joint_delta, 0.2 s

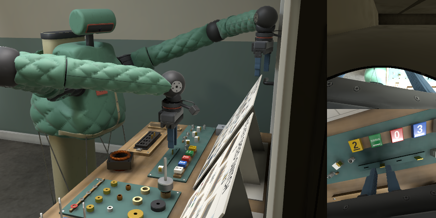R joints 122 55 -121 113 -75 79 -141, 710 -301 48, 0 0 -100, 23 -97 -1, 20. L joints 115 29 -99 78 -70 98 -131, 881 124 246, 0 0 -100, 0 -100 0, 110. Torso joints 486. Camera 1260 -1221 491, -51 81 -29, 85 53 -1

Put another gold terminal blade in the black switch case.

R496500499499493496500500
